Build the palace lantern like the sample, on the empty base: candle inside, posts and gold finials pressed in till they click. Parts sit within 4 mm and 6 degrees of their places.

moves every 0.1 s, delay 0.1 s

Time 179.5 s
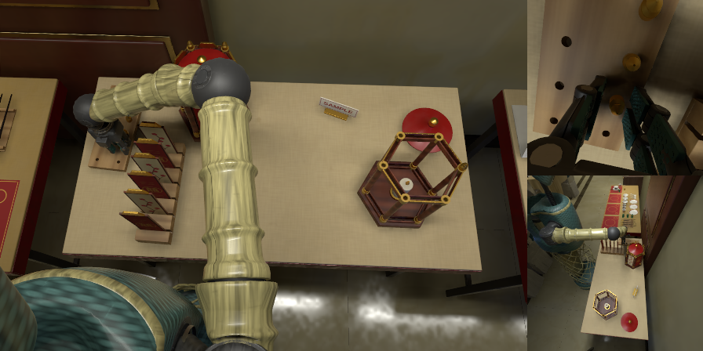C570 R379805382500600500599500487032e475679356

hold
R501502500500500500468
hold
hold
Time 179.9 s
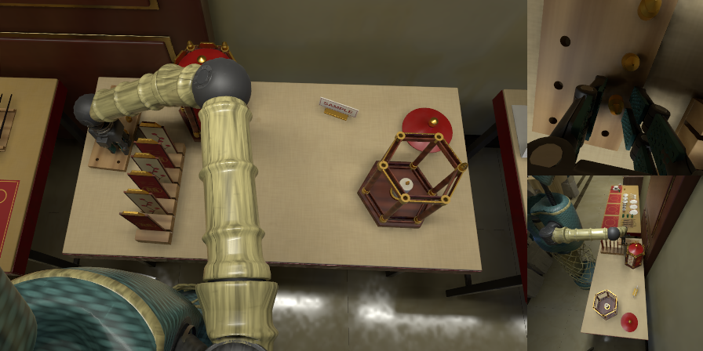C570 R380805382500600500599500487015e475679356

hold
R499500500
R499490500
R500477500
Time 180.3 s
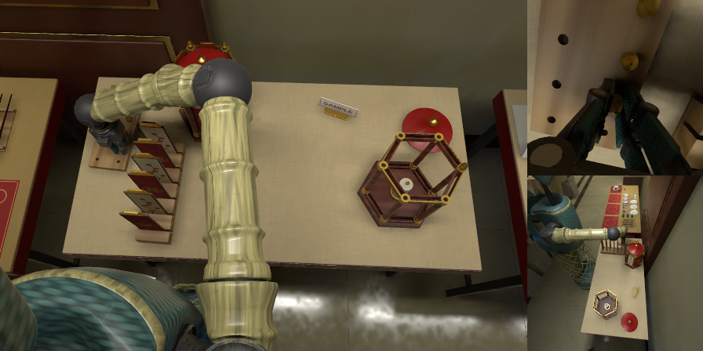C570 R380804382500600500599500487013e475678356

R502459500
R503447499
R505439498
R507438496
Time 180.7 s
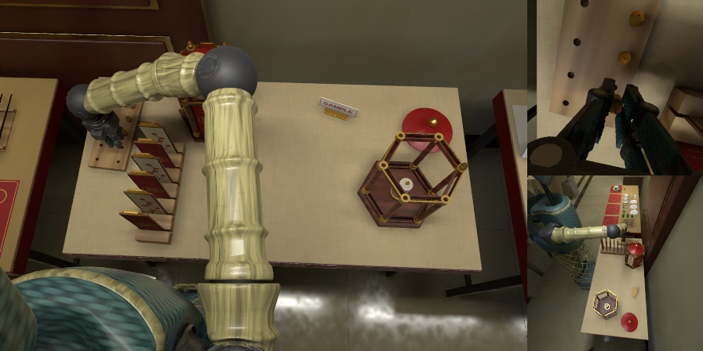C570 R381783382500600500599500487013e481663356

R512437495
R517438492
R524441489
R531447487
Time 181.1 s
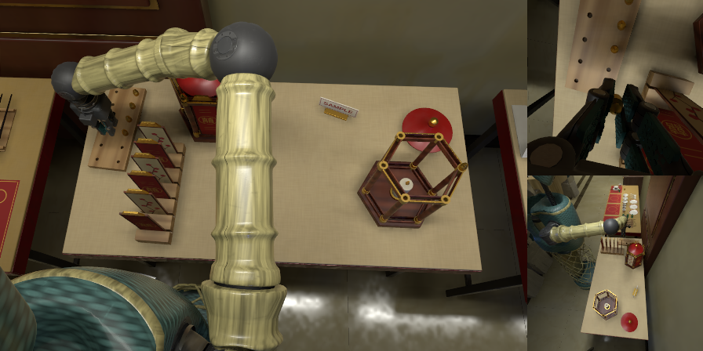C570 R386760379500600501599501487013e492645352

R541456483
R549467479
R555480477
R559491475
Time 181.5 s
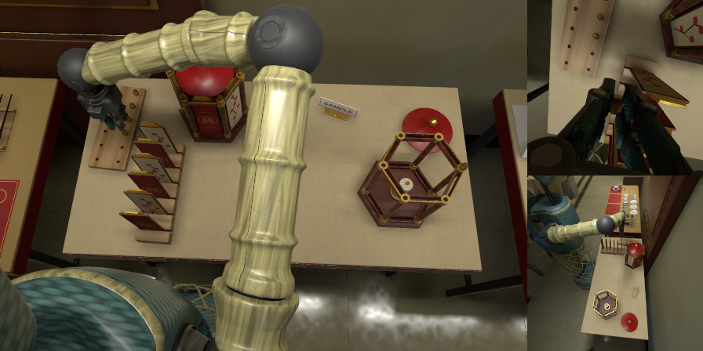C570 R404743371499600501599501487013e513632345

R561498476
R562500477e557494477
R562500478e558497474
R562500480
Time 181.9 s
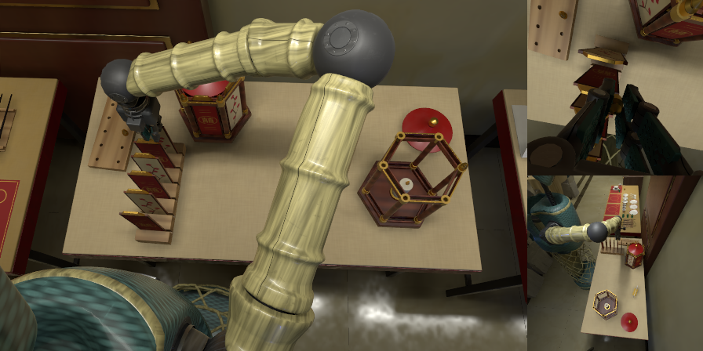C570 R430741361499600501599501487013e538628335

R563500481
R563501482
R562501482
R562500483e554505457
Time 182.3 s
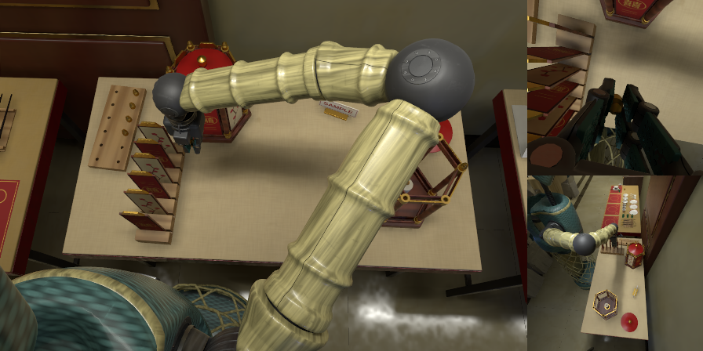C570 R460741353499600500599501487013e561627319

R564500483e554508452
R564500484e551508449
R563500484e549510445
R563501484
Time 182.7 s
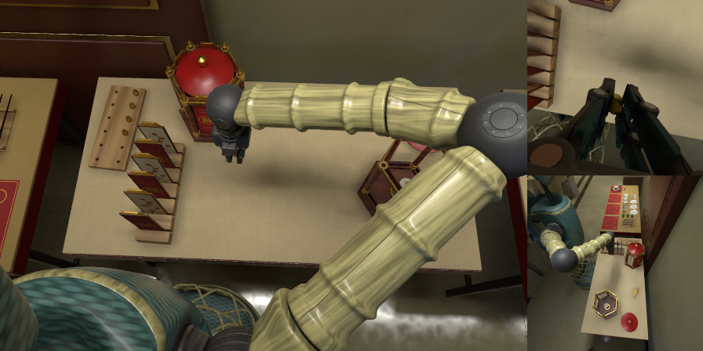C570 R484741347499600500599501487013e585631297

R564501484
R564500485
R564500485e536522435
R563500486e531527436
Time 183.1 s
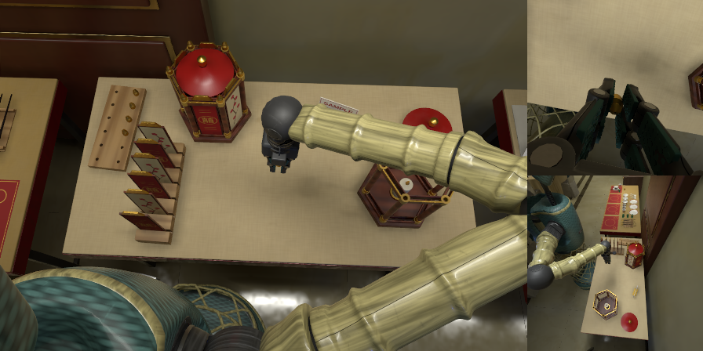C570 R514741339499600500599501487013e602639269

R563501486e526529436
R564501486e521531437
R561500486e518533438
R559500487e513534443
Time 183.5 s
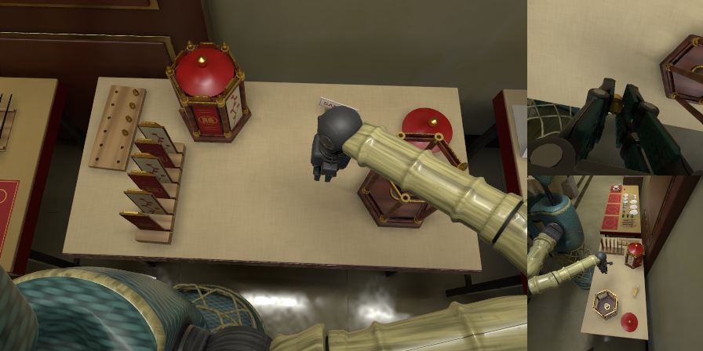C570 R541741334498600500599502487013e612653241

R557501488e508535451
R554501489
R551500489500500498500
R548500489
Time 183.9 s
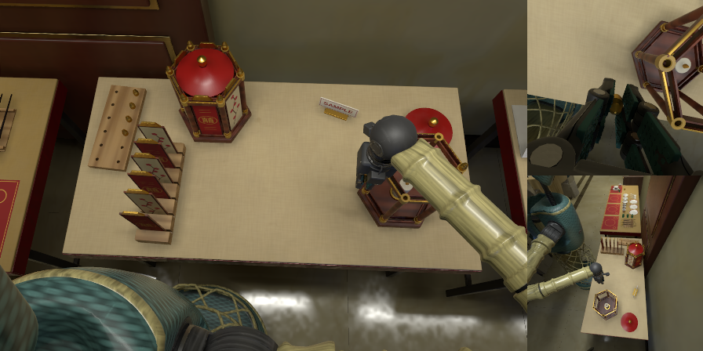C570 R561741330499600500599501487013e615668221

R545500489
R543501490
R541501492
R537502492
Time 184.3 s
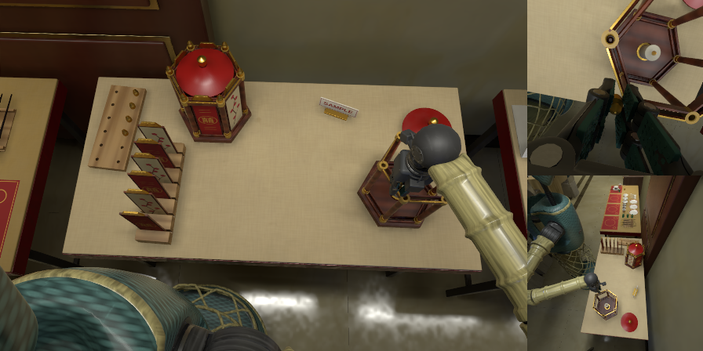C570 R583741325499600501599501487013e614679209

R534502492
R532502493
R529502494
R526502494
